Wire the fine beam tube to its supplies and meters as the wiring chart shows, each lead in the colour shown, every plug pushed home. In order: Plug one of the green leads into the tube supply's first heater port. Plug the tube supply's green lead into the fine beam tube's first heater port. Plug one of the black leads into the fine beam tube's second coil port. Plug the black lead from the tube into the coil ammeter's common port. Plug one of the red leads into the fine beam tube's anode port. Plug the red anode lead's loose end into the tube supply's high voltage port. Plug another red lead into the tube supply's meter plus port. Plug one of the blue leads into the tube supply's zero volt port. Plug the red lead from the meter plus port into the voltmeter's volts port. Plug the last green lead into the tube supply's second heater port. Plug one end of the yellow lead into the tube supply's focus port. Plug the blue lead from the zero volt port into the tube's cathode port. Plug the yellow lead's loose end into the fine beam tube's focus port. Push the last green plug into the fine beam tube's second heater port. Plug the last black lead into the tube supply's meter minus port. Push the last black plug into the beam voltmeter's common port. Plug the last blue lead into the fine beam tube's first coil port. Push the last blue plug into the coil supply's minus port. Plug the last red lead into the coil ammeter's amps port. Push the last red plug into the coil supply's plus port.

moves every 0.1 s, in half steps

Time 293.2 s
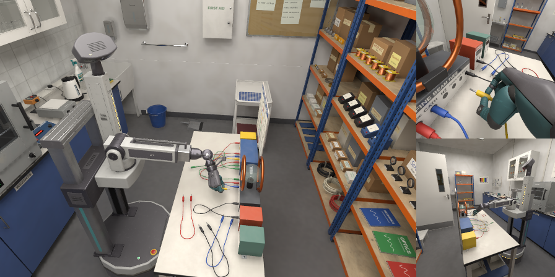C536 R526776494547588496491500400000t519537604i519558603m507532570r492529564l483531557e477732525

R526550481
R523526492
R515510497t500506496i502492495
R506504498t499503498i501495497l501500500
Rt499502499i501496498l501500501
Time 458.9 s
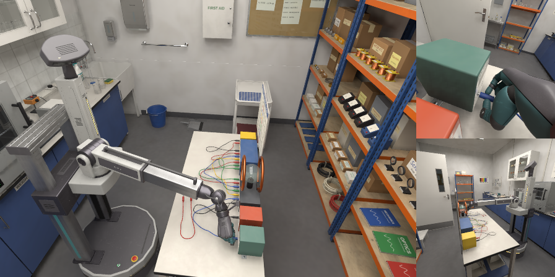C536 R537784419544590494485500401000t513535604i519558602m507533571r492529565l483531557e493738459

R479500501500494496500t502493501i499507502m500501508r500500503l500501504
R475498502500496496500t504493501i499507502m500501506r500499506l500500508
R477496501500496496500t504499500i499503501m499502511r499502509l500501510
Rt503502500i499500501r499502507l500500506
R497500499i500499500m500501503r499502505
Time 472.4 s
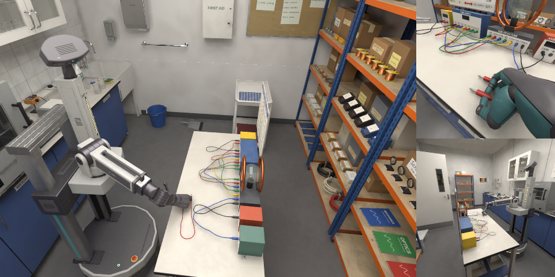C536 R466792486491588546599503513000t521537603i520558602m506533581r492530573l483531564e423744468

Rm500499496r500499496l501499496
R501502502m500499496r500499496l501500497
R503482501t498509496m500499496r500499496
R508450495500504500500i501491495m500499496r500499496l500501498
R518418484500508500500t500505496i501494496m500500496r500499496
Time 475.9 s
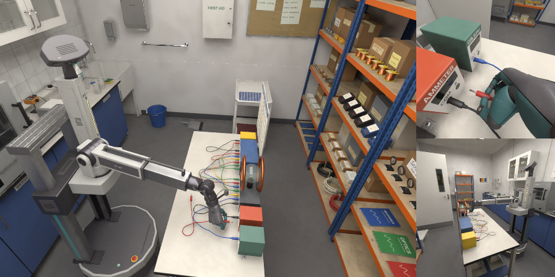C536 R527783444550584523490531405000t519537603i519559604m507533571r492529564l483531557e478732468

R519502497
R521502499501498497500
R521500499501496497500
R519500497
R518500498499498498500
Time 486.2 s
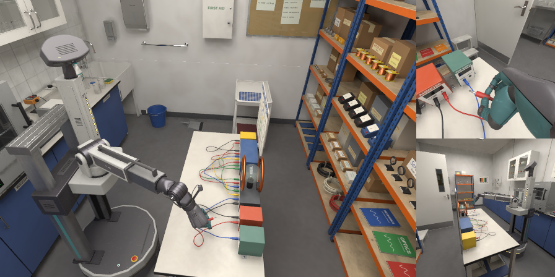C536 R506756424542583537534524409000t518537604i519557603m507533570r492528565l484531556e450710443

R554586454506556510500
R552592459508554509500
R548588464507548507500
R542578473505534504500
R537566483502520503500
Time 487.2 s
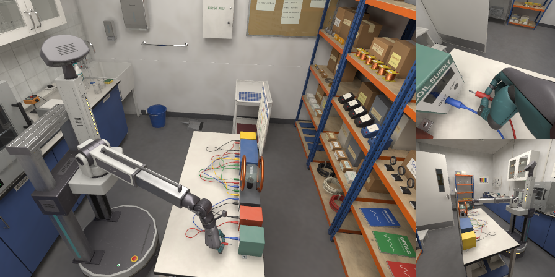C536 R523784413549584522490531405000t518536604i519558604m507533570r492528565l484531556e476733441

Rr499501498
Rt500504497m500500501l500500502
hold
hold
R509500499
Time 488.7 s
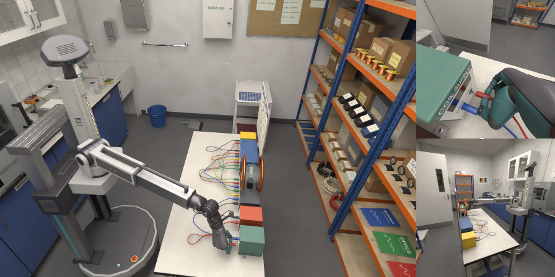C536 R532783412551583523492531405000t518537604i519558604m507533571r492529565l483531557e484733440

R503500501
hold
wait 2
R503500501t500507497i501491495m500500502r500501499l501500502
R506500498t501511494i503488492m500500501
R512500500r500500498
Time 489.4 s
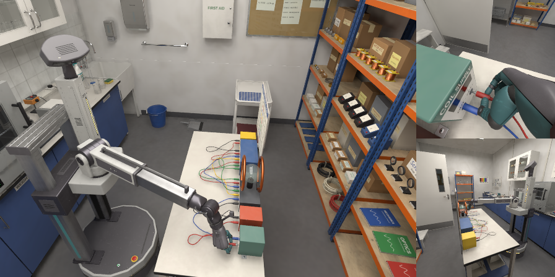C536 R533783412551583523492531405000t518536604i519557604m507533572r492529566l483531557e485733439

R516500499t502514491i503486490m500500499l500500501
R519502500t503517489i504485489
R521504499t504519487i504484488m500500498l500499500
R521502499t504522485i504482486
R522504498t505524483i505480484l501500500
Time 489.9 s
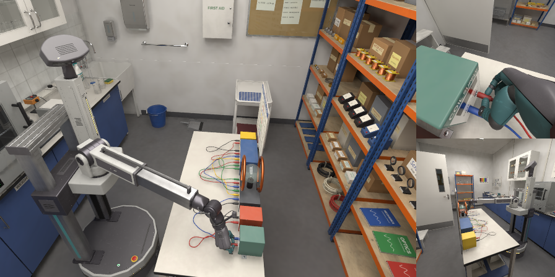C536 R536783412551583523492531405000t516537604i519556603m507533570r492529565l483531557e488733439

R521504499t506524481i505480482
hold
Rt505524481
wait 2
R506504498t503513491i503488492r500500499
R500504500t500499500i500499500r500500501l500499500
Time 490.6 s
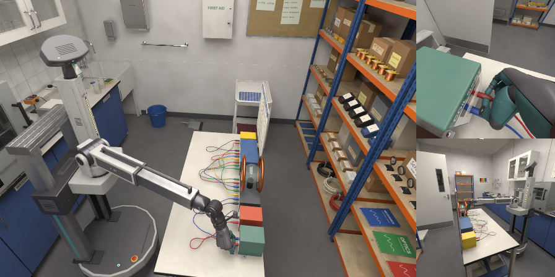C536 R537783412551583522492531405000t516537604i519557603m507533570r492529564l483531556e489733439

Ri500501500r499500500l499500500
R498502501r499500500l500501500
R494486502498500501500t500499499i500501500r500500499l500501500
R484468501492500503500t500498500i500501501l501500500
R473462503474500505500t500495500i499505501m500500501r501500500l501500501
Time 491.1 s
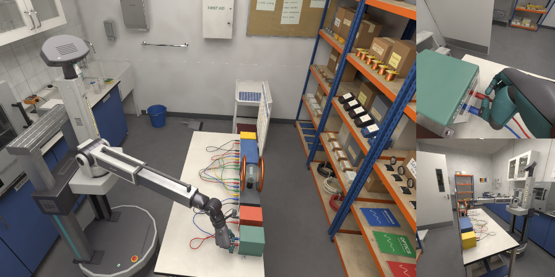C536 R535780412550584520492528404000t516535604i519558603m507533570r492529565l482531556e487730440

R466468505458500505500t501492500i499509502m500502505r500500505l500500504
R473478506461500506500t501494500m500501510r499501510l500500509
R483486504472500504500i499505501m500500510l500500510
R491496501t501499500m499502511r499502508l500501507
R498500501496500500500m499503508r500501503l500500502
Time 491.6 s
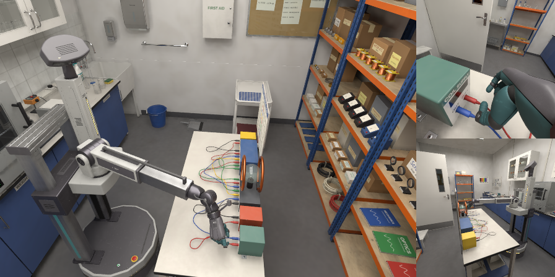C536 R528774412547588497492501400008t517528604i518567605m507533581r491530575l483531566e481730452

Rm499503505r500501502l500501502
Rm500501503r500501501l500501504
R497500499t500498500i500502500
R484492501t499495500i499505500r500500501
R464482504t499492501i499508500
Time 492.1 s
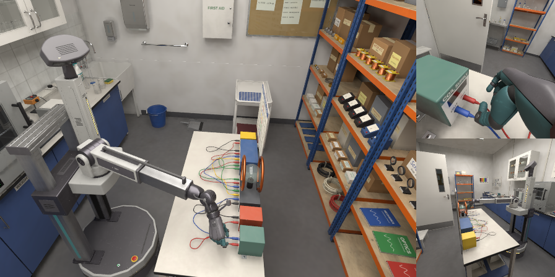C536 R527774412547588496492500400012t517526604i517569605m506536587r491531578l482532569e480730452

R442470506t499490503i499510501
R426460507t498489506i498511506l500500501
R419454507t498490507i498509508
R419456507i499506507
R427460509t500496503
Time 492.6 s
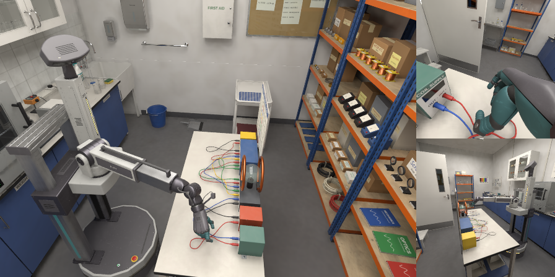C536 R509764413547588496492500400032t515512611i515583612m506536587r491531579l482532570e461721455

R436466508i500501501r500500499
R454476503
R473486503
R489494502
hold
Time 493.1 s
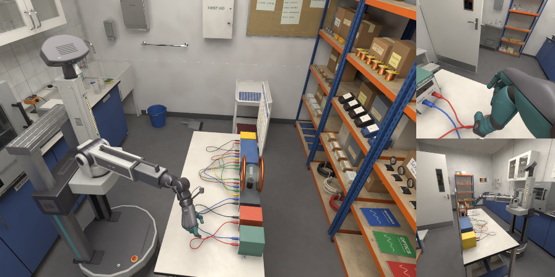C536 R496757415547588496492500400036t515510613i515585614m506536587r491531579l482532570e450716457

hold
hold
hold
hold
hold
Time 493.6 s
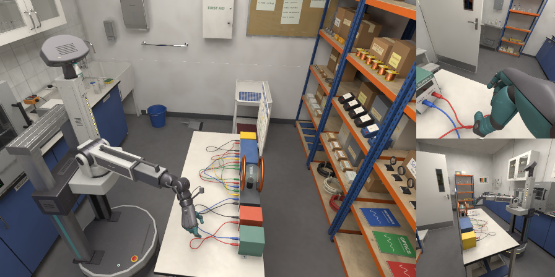C536 R496757415547588496491500400036t515510613i515585614m506536587r491531579l482532570e450716457

hold
hold
hold
hold
hold
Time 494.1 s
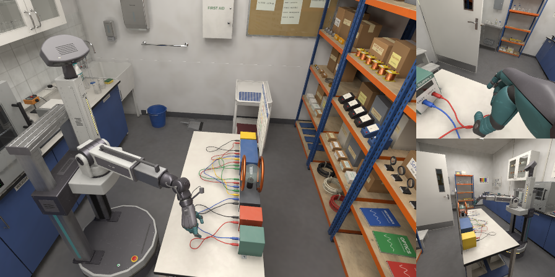C536 R496757415547588496491500400036t515510613i515585614m506536587r491531579l482532570e450716457

done
